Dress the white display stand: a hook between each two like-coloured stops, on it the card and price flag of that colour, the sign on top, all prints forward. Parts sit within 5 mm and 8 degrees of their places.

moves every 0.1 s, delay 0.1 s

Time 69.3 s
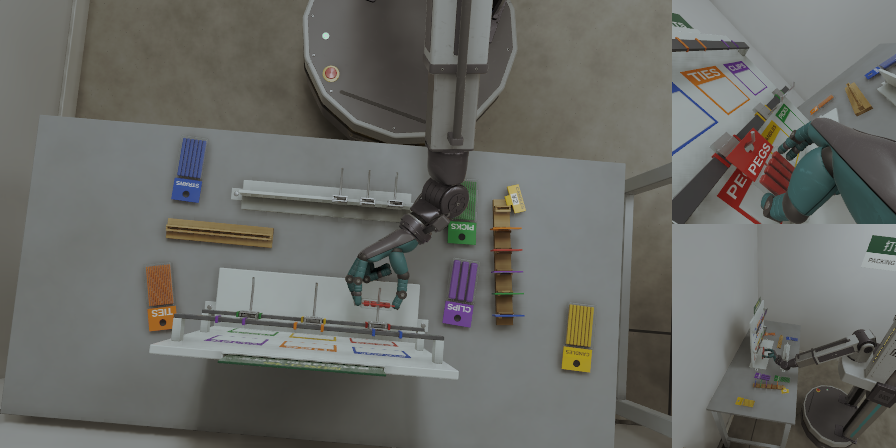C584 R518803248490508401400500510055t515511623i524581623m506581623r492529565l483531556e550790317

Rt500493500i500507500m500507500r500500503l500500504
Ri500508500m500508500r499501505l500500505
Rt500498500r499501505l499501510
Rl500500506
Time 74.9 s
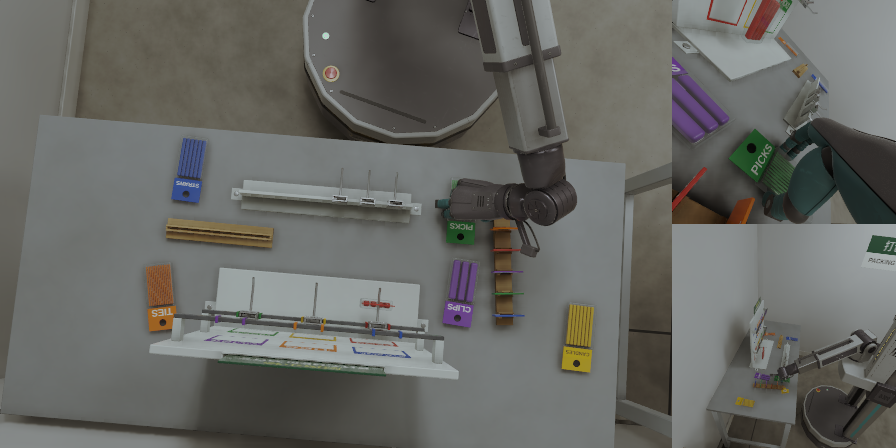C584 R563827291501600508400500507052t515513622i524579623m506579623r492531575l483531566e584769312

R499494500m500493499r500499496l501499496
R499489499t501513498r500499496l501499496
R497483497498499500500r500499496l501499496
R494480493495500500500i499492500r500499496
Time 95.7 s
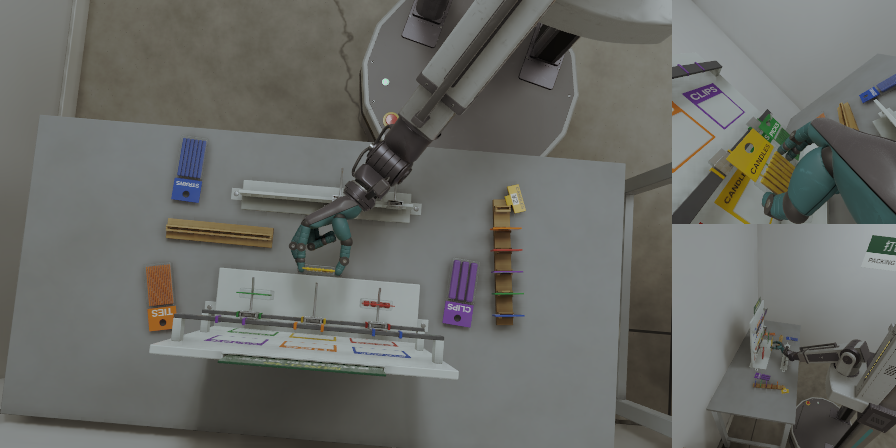C584 R492800262491507401400500509051t515512622i524579623m507579623r492528564l483531556e537785324

hold
R499500499
hold
Rt502513498i499492499m499493499
hold
R500501499
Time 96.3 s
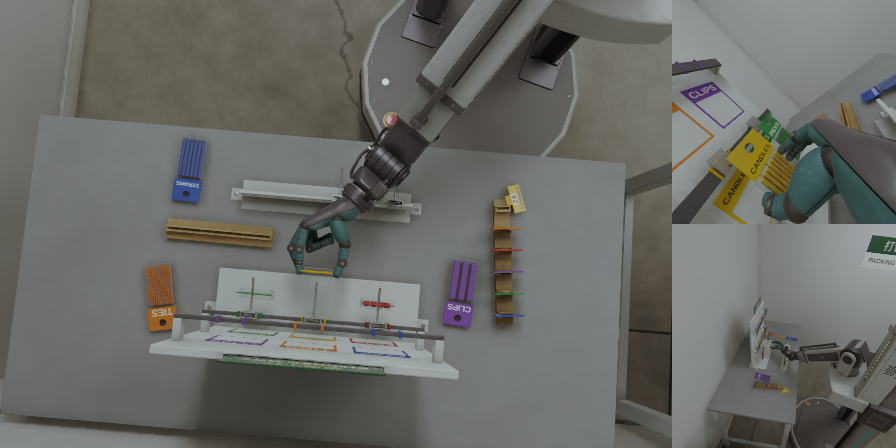C584 R491800262491508401400500509051t516512622i524579623m507579623r492528564l483531556e537785324

hold
hold
hold
R500499495
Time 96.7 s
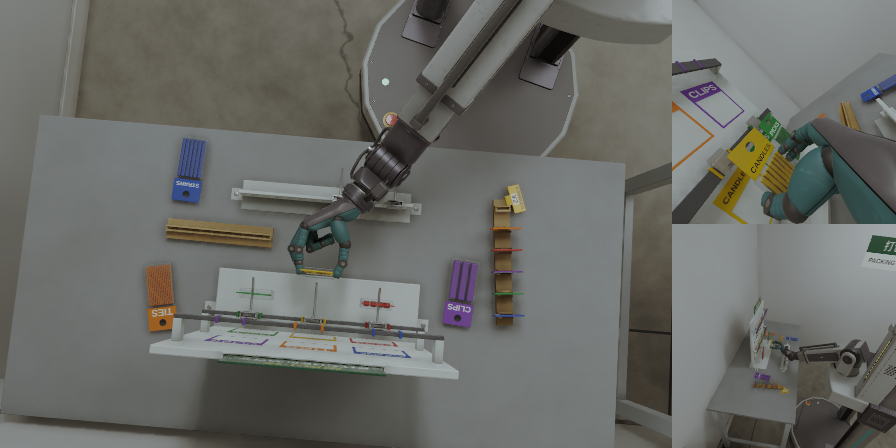C584 R492800262490508401400500510051t516512622i524579623m506579623r492528564l483531556e537785324

R501498491500499501500
R500498488501499502500
R499499488
R499502489t500513498m500493499
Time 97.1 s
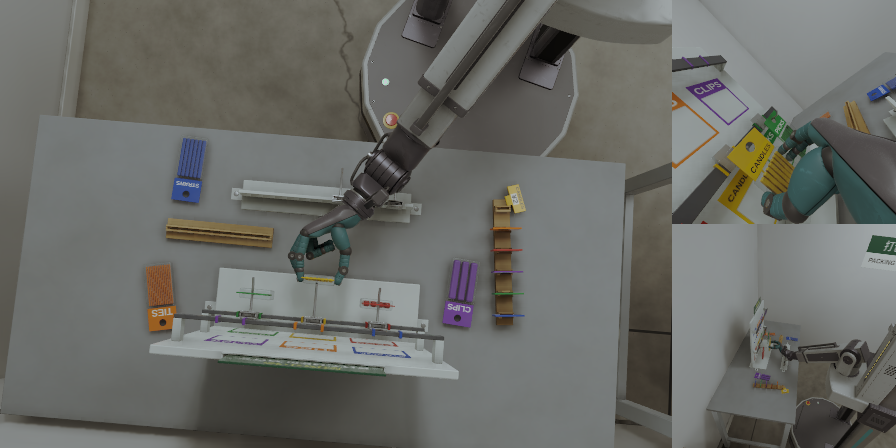C584 R492800257491508401400498509051t516512622i524579623m506579623r492528564l483531556e536785320

R499505490
R499505492
R499504494
R499503496
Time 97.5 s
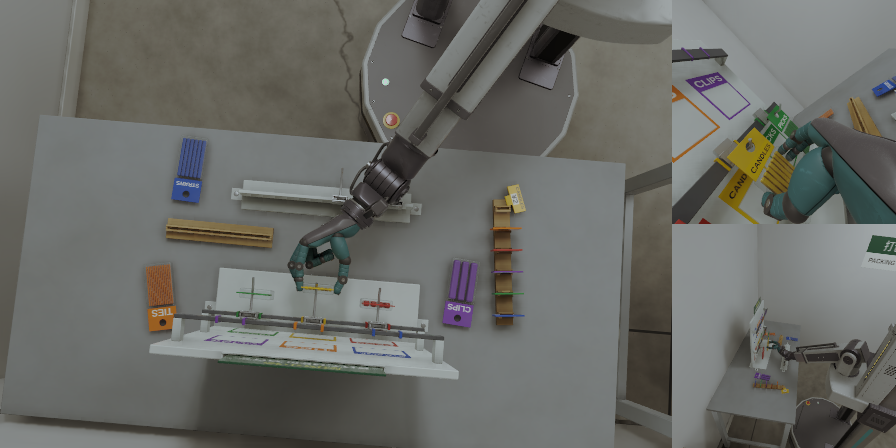C584 R492801254491508401400498509051t516512622i524579623m506579623r492528564l483531556e536787317

hold
hold
hold
R499501494
R498501490t500510499i499494500m500495499
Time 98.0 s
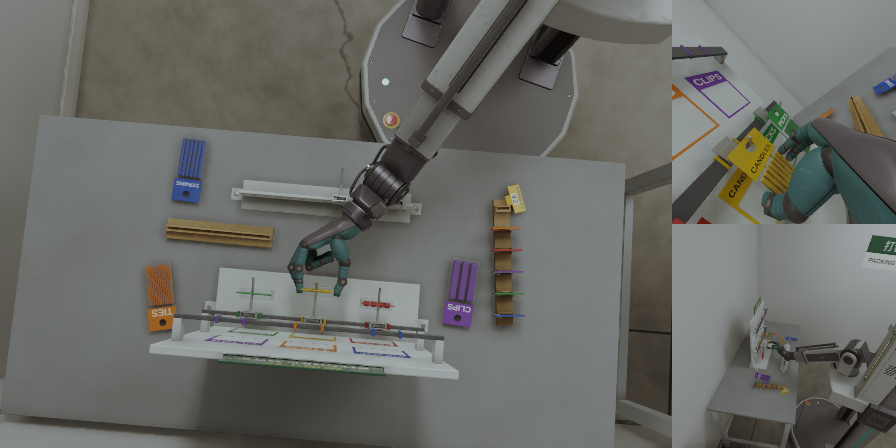C584 R491802253491508401400498509051t516512622i524579623m506579623r492528564l483531556e536787316

R498502490t500503500i500498500m500498500r500500499
R499503493t500499500i500501500m500501500r500501500
R500502496500501500500r499500500
Ri500501500m500501500r500500499
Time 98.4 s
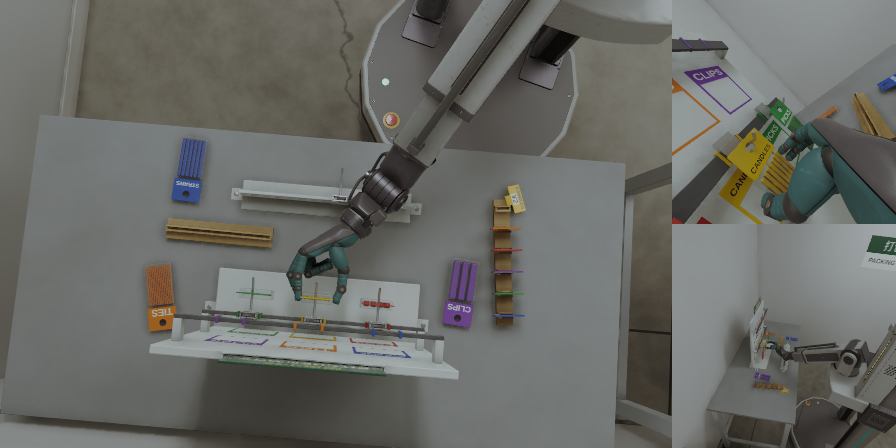C584 R491803250491508401400498509054t516511623i524580623m507580623r492529565l483531556e535788313

Rt500499500i500501500m500501500r500500499
Rt500497500i500503500m500503500
Rt500493499i500507500m500508499r500500503l500500502
R499500500i500507500m500509500r499501506l499500508
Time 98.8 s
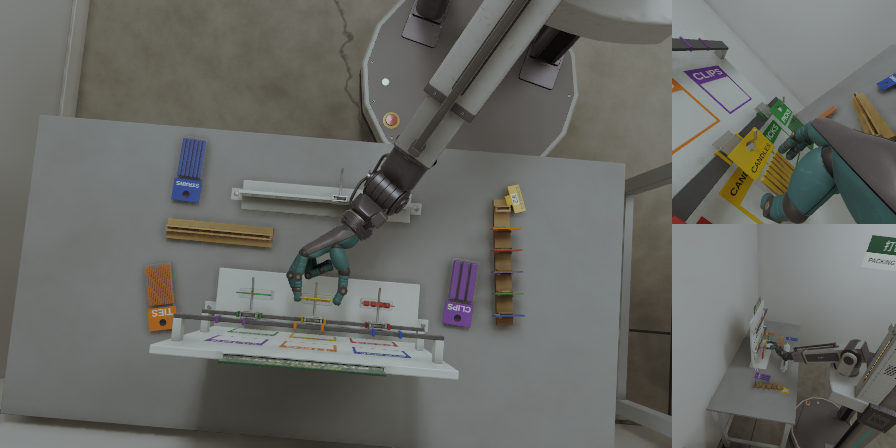C584 R491803250490508401400498510059t516509623i524582623m507582623r492529565l483531556e536788313

Rt499498500i500506500m500506500l500499508
Rl499500506
Ri500501500r500501503l500500506
R500501503r500501503
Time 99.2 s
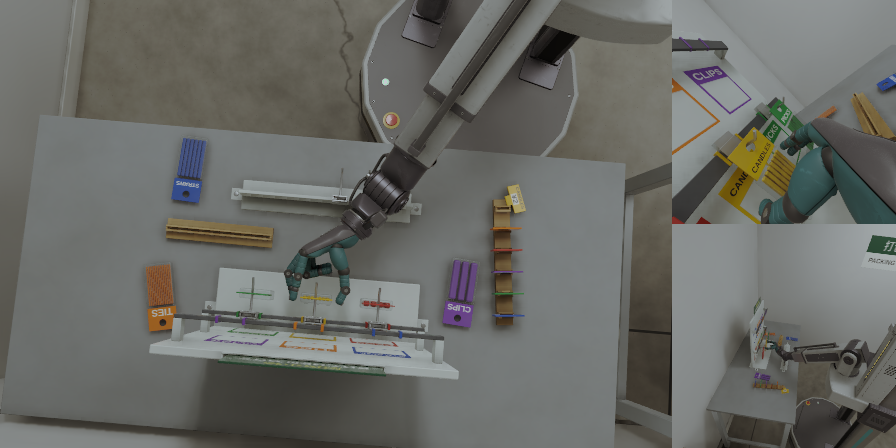C584 R491803250490508401400498510070t515505622i524590623m507590623r492530572l482531564e536788313

R500501508r500501503l500500504
R501500515r500501503l500501502
R502500521r500501503l500501502
R501500524l500501502
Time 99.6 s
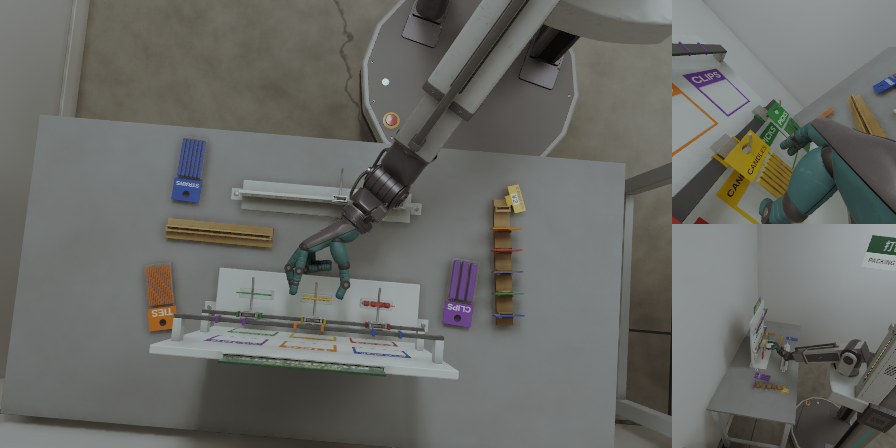C584 R492803255490508401400498510070t515505622i524590623m507590623r492531576l482531568e537788319

R501500523l500501502
R501501517
R500501511
hold
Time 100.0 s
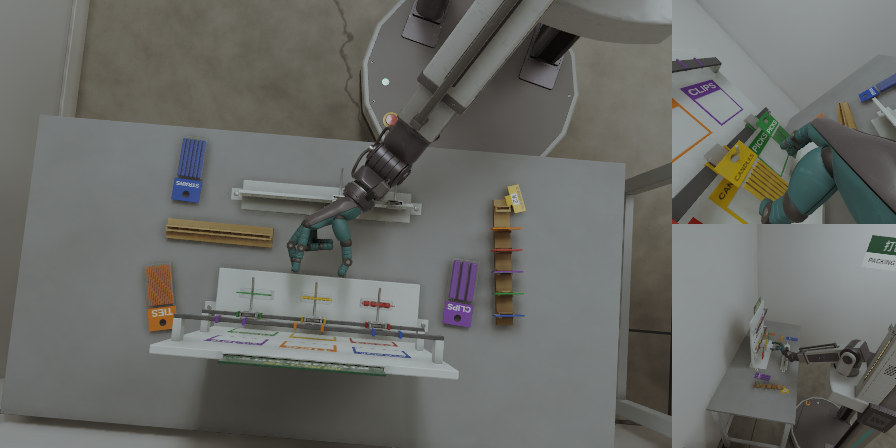C584 R492803264490508401400498510070t515505622i524590623m507590623r492532578l482532570e537787326

R500500500
hold
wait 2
Rt500499500i499502500m499495499
Rt500494500i496507498m498481496
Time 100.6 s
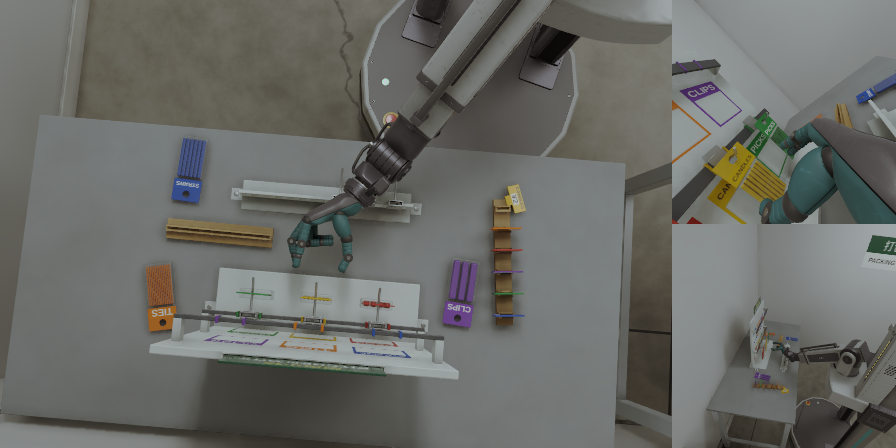C584 R492803265490508401400498510070t515505622i524590623m507590623r492532578l482532570e538787326

Rt500489500i494511497m498464486
Rt500487500i494511497m500457472
Ri496507497
Rm502484480
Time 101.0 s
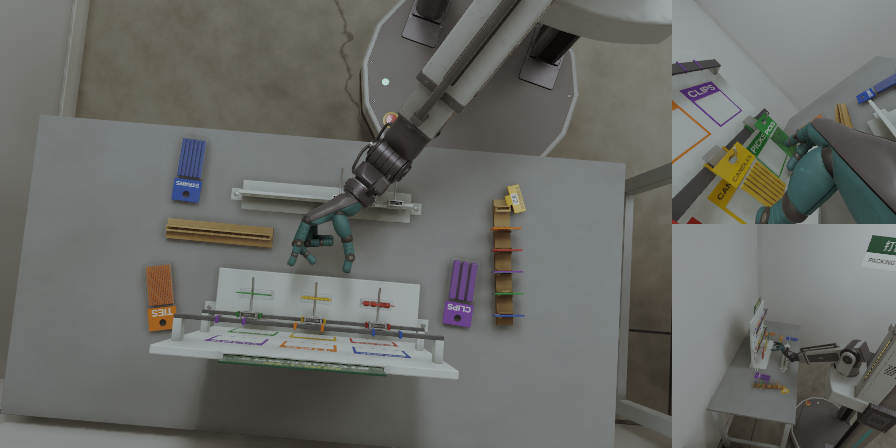C584 R492803265490508401400498510066t515493623i517601619m505546603r492532578l482532570e538787326

Rm501494490
Rm500497493
Rt501501500i500499501
R502503496502499499500t500505500i499495502
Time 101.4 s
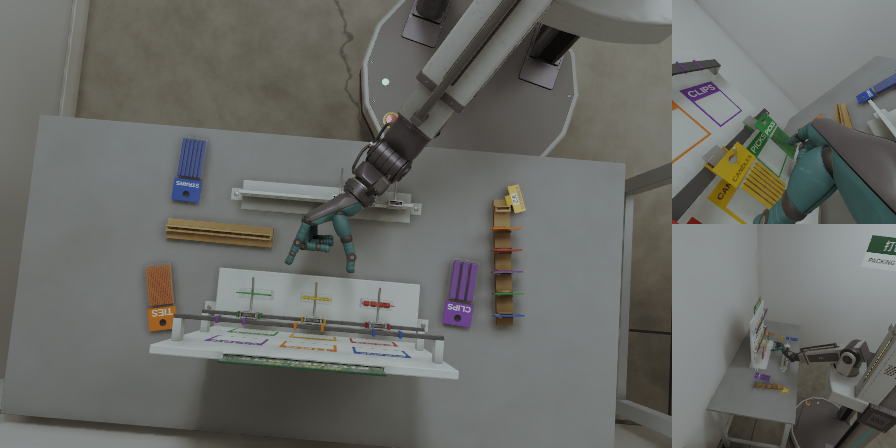C584 R492803265490508401400498510065t515491622i516603619m506537588r492532578l482532570e538787326

R505506492504498498500t500508499i499492502
R508508488508496496500t500510499i499491502
R509509486512495494500t500510500i500490502
R509507489515496493500t500504500
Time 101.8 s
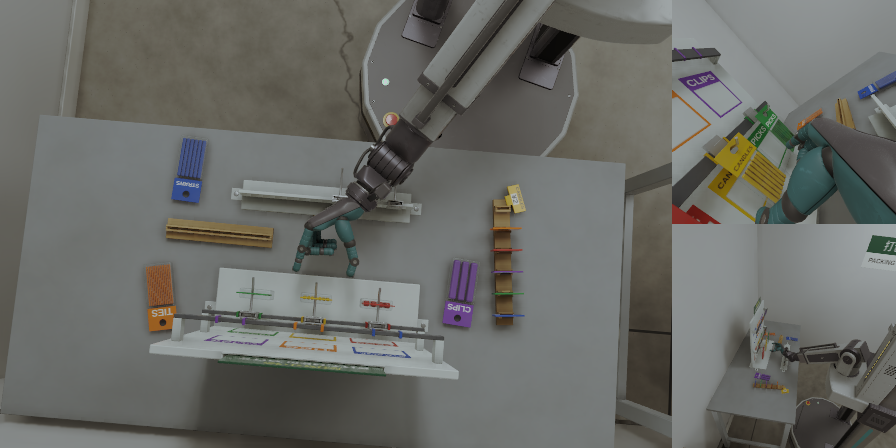C584 R495806261495517402400502505050t515500622i515594621m506537587r492532578l482532570e538784324

R508504494517496494500t500503500
R509501498517496494500t500503500
R509498500517496494500i500499500
R512497501517495494500
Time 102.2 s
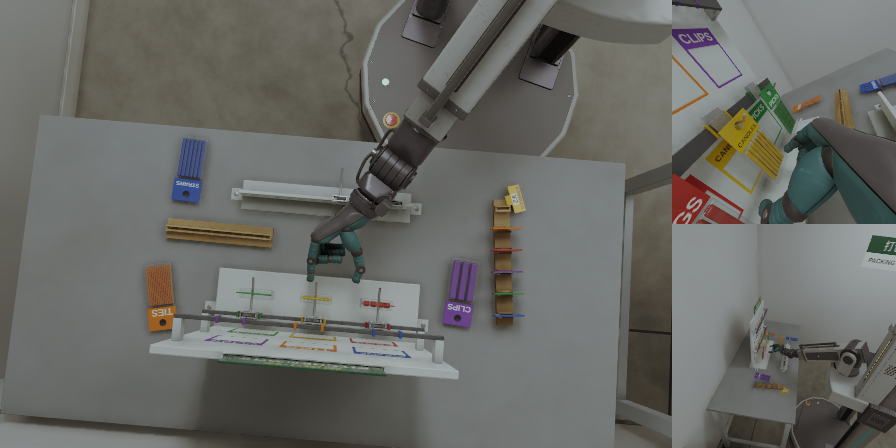C584 R500808259503541409401511501042t515505622i515589622m506537587r492532578l482532570e539773322

R514498501518495495500i500499500
R517499501518495496500i500498501
R520499499517495496500
R523499497518495496500i500501500
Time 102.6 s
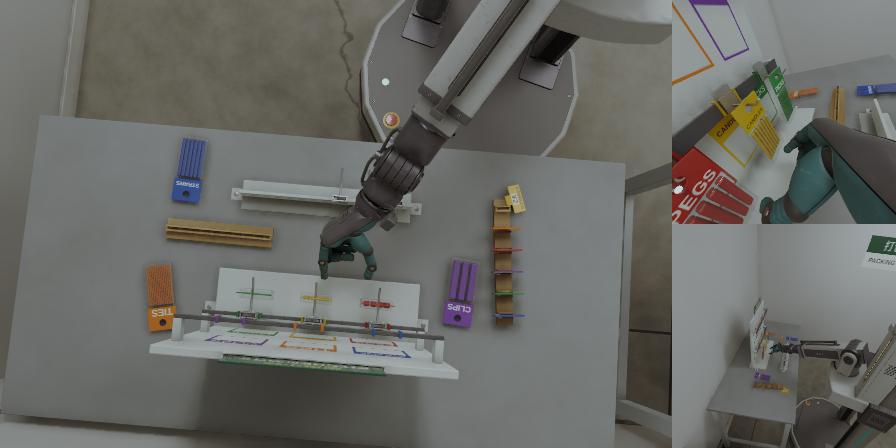C584 R507808260513563423402518498040t515507622i515587622m506537587r492532578l482532570e542762319

R525499497518496497500
R526500498518496498500
R528499498518496499500
R530498499518497499500
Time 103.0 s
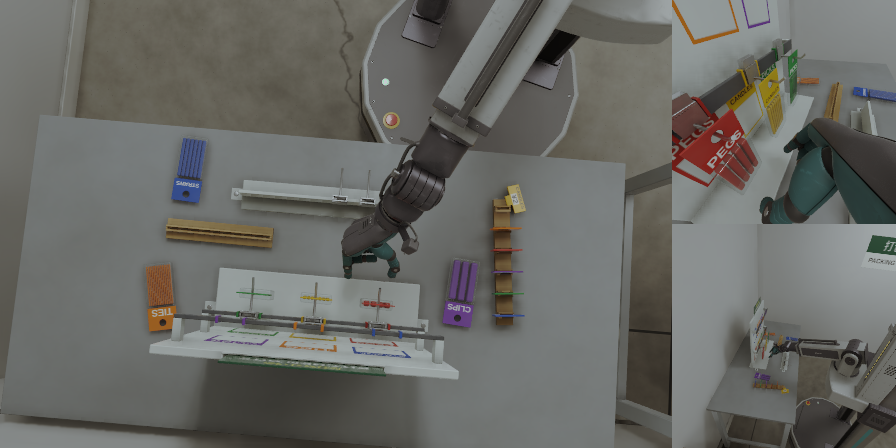C584 R518808260520580444403523498041t515507622i515588622m506537587r492532578l482532570e549753311

R532498501519498500500
R533498502519498501500
R535497502518498501500
R537497503518498502500
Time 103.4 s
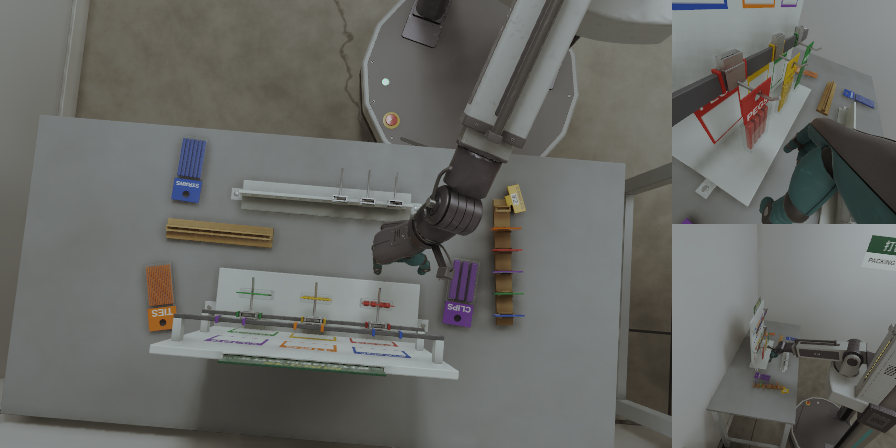C584 R533807262520593469402522502041t515507622i515588622m506537587r492532578l482532570e561748301

R538497504518499502500
R539499504519499502500
R539499503519499502500
R538499502518499503500
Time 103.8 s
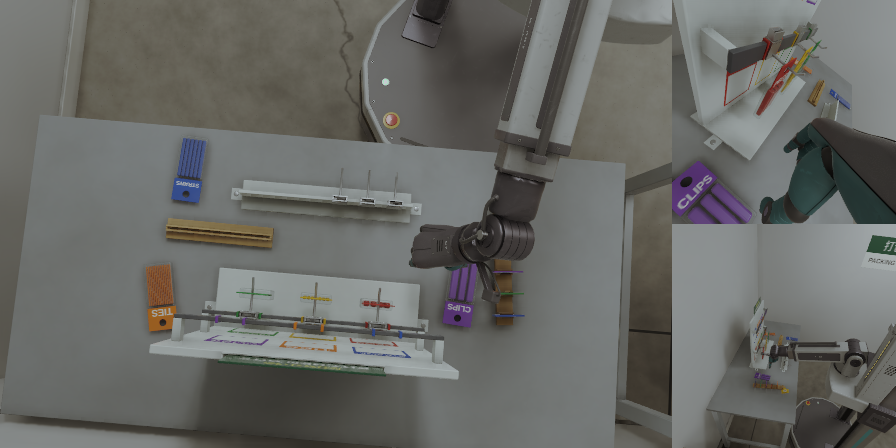C584 R550806265516599496402516506041t515507622i515588622m506537587r492532578l482532570e576746291

R538500502518499503500
R537501502519499503500
R537502503519499502500
R537503503519500502500
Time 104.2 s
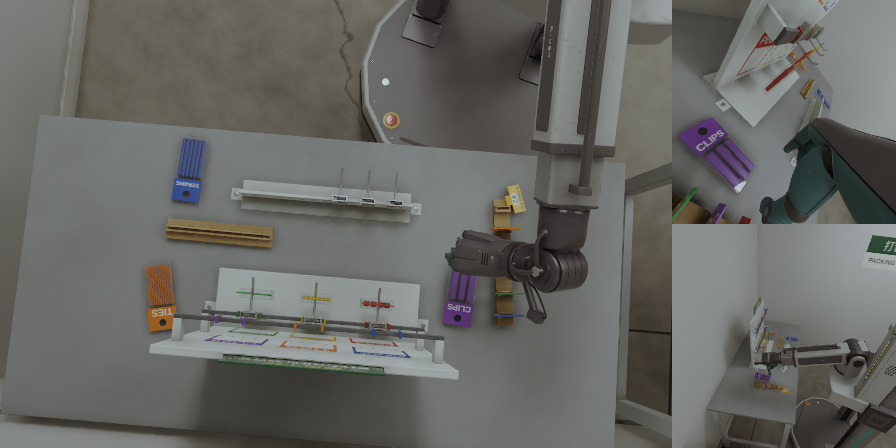C584 R567806267510597523401508508041t515507622i515588622m506537587r492532578l482532570e592748280

R536504502519500503500
R533507502517500502500
R528510502515500502500
R518513501510500501500
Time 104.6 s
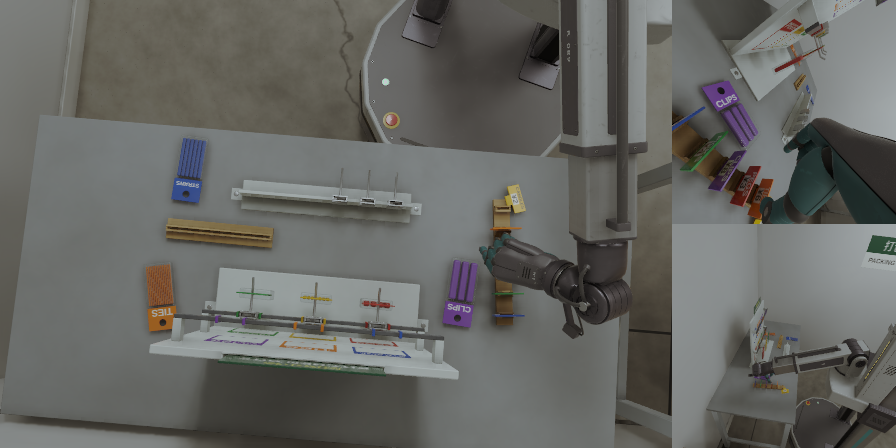C584 R582807269505588547400501510041t515507622i515588622m506537587r492532578l482532570e606755269

R509514500505500500500
R502509500502500499500
R500503499
hold
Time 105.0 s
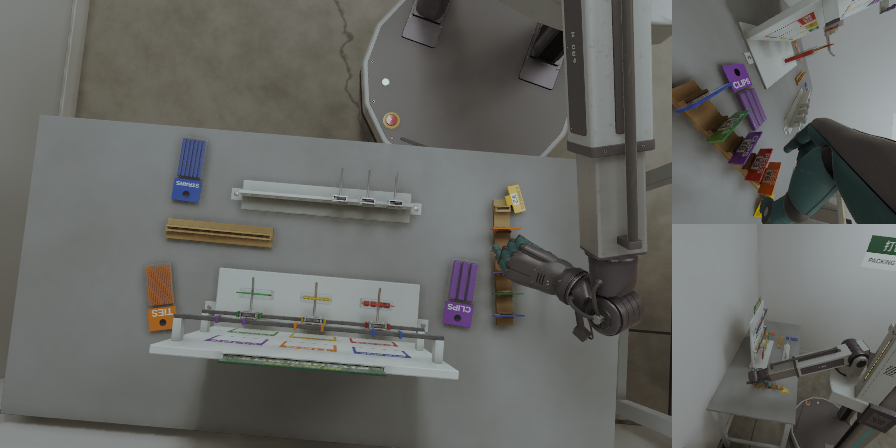C584 R586811270505585553400499510041t515507622i515588622m506537587r492532578l482532570e608760267

hold
R496503500500498500500
R494507500500495499500
R492509500500493499500
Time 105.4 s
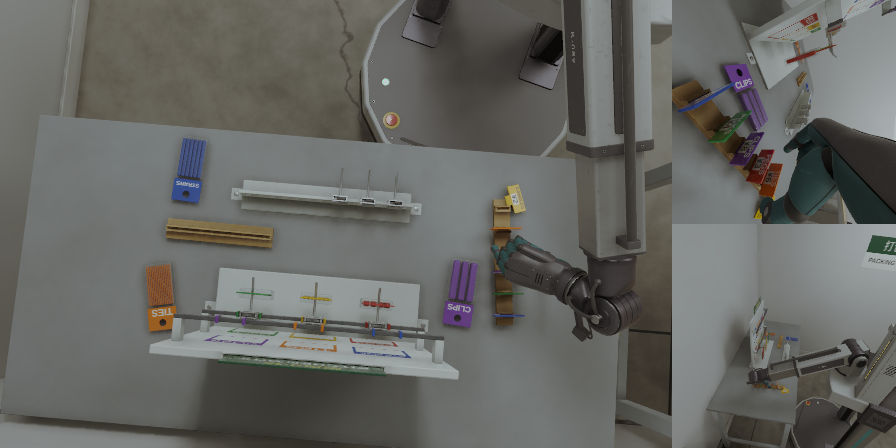C584 R585813270503584553400500506041t515507622i515588622m506537587r492532578l482532570e608761268

R491511500500493500500
R494512501500496500500
R498512500i500499500
R499512500t500504500i500495501
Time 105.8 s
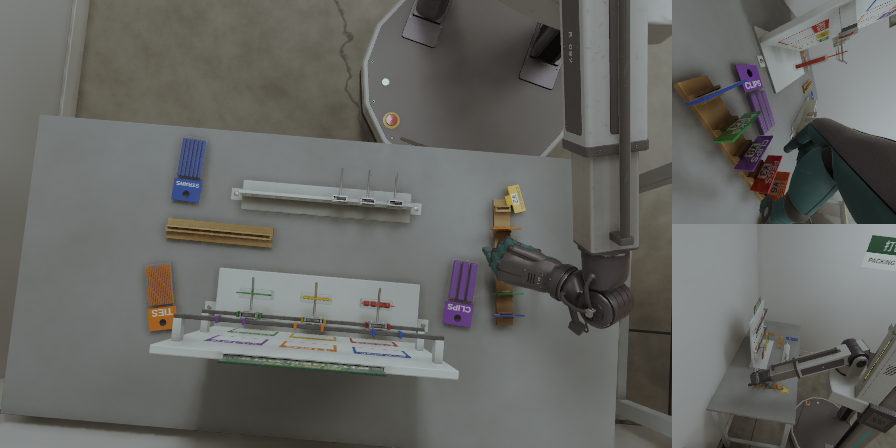C584 R583818270500584554400500500041t515507622i515588622m506537587r492532578l482532570e607765270

R499511500i500495501
Ri499494500
R499501499
Rt500501500i500495500
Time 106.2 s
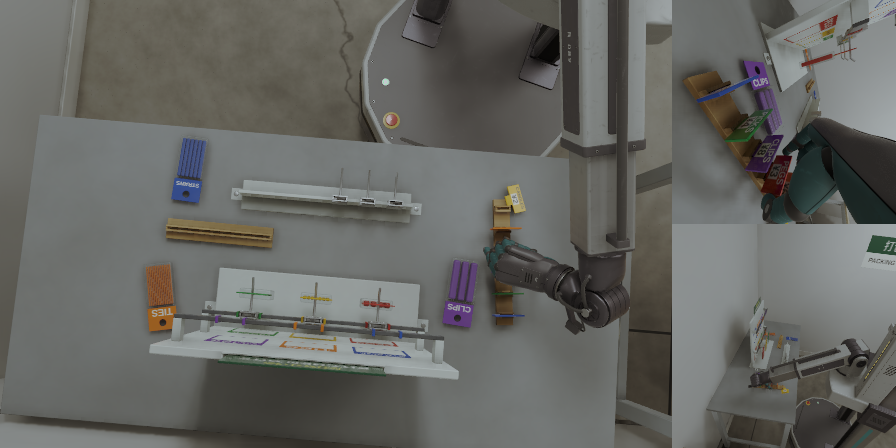C584 R583821270500584553400500500034t515510622i515581623m506537587r492532578l482532570e607767269

Rt500501500i500494500
Rt500502500i500494500
Ri500497500
Rt501507499i501493500m501499497r500499497l501500498
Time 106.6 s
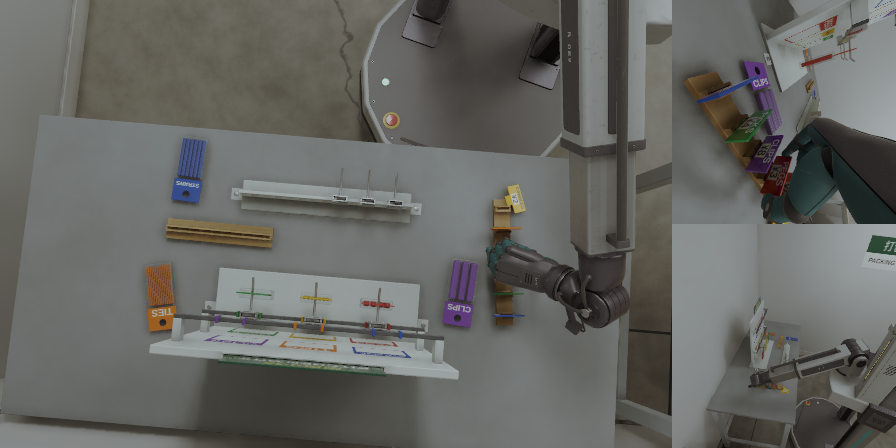C584 R583821270500585553400500500032t515510622i515578623m506536587r492532578l482532570e607767269

Rt501512498i501488499m501498496r500499496l502499496
R498500500i501487499m500498496r500499496
Rt500512499i501485499m500498496r500499496l502499496
Rm500498496r500499496l501499496
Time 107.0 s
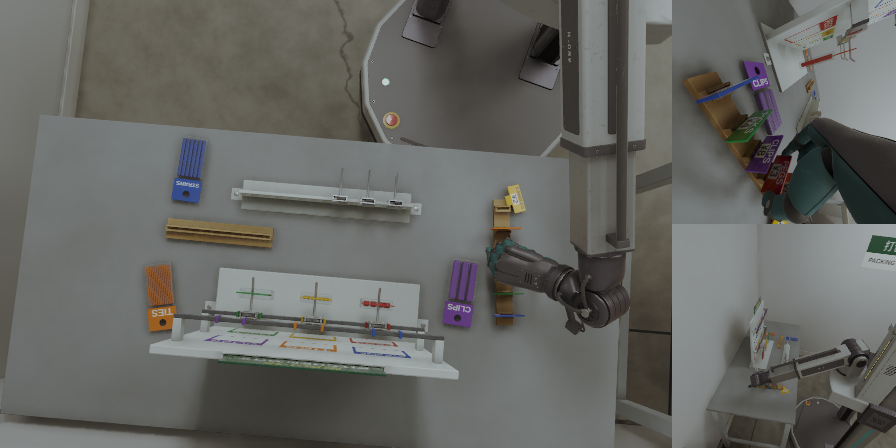C584 R583821270500585553400500500029t515512622i515578623m506534582r492531574l483531566e607767269

Rt500512498m500499496r500499496l501499496
R499500500t501513498m500499496r500499496l501499496
Rm500499496r500499496l501500497
R499497500m500499496r500499496
R499492500m500499496r500499496l500501498
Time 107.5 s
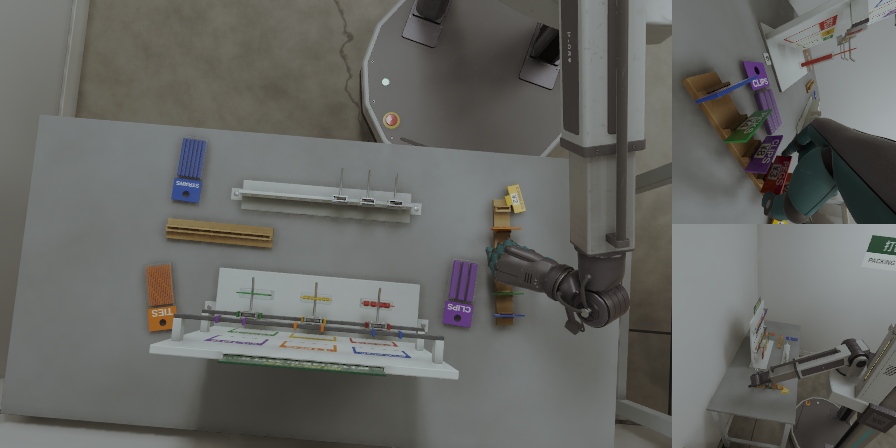C584 R583821270500585553400500500028t515512622i515578623m507532576r492529569l484530560e607767270

R498486500500498499500m500499496r500499496
R497481499500496499500
R494480497500492498500m500500497r500500497l500500499
R491481495500488497500
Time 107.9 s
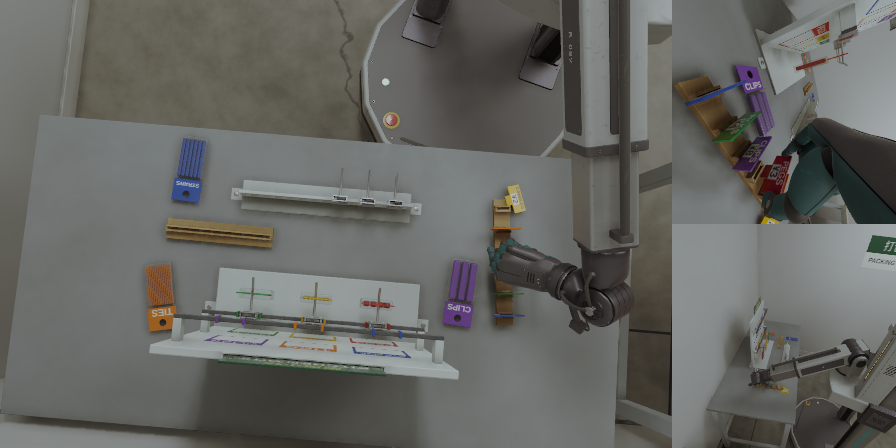C584 R582814270498585553400501495028t515512622i515578623m507531572r492528566l483531558e607760271

R489483494501484497500
R488486494501483497500
R487488493500482496500
R487489493500482496500
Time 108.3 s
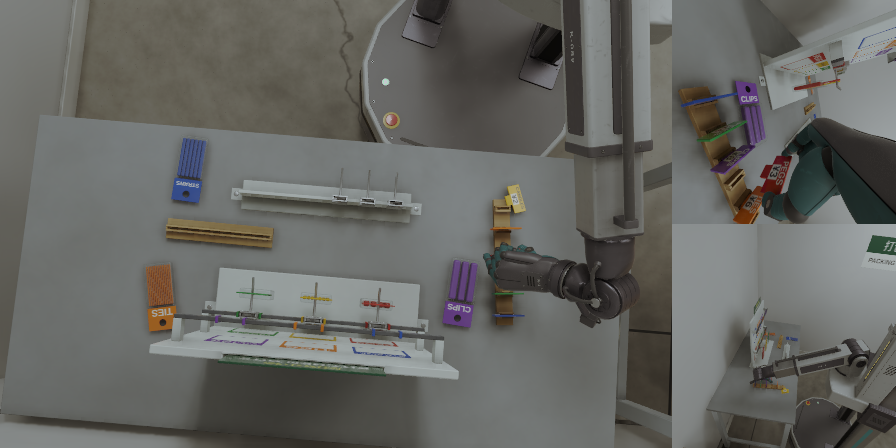C584 R577807267490584553404506472028t515512622i515578623m507532570r492528565l483531557e604753276

R487489493501482497500
R486489493501482497500
R486489493500482496500
R486489493500482496500
